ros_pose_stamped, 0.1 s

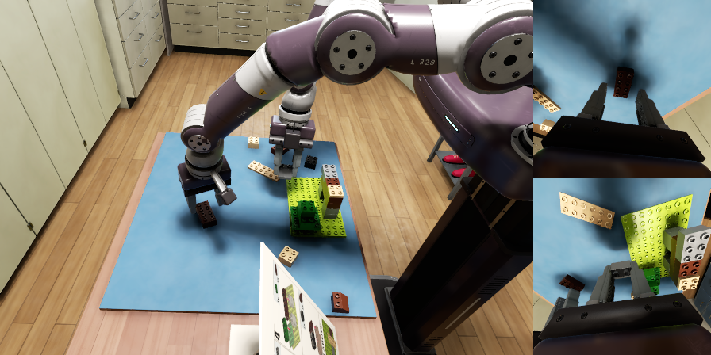R 414 -30 984, 4 17 -98, -100 7 -3, 31. L 592 53 948, 6 -14 -99, 91 41 -1, 52. Base. Camera 495 540 1495, -5 -72 -69, -100 0 7
right_pose: {position: {x: 0.4136, y: -0.0303, z: 0.9836}, orientation: {x: -0.680, y: 0.728, z: 0.049, w: 0.073}}
right_gripper: {position: 0.0306}
left_pose: {position: {x: 0.5918, y: 0.0531, z: 0.9483}, orientation: {x: 0.540, y: 0.838, z: -0.045, w: 0.064}}
left_gripper: {position: 0.0517}
base: {forward: 0.0000, left: 0.0000, turn_left: 0.000}

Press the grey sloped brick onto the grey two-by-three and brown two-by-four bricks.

right_pose: {position: {x: 0.3559, y: -0.0266, z: 1.0017}, orientation: {x: -0.697, y: 0.712, z: 0.058, w: 0.069}}
right_gripper: {position: 0.0000}
left_pose: {position: {x: 0.5941, y: 0.0510, z: 0.9483}, orientation: {x: 0.540, y: 0.838, z: -0.047, w: 0.068}}
base: {forward: -0.0001, left: -0.0001, turn_left: 0.000}
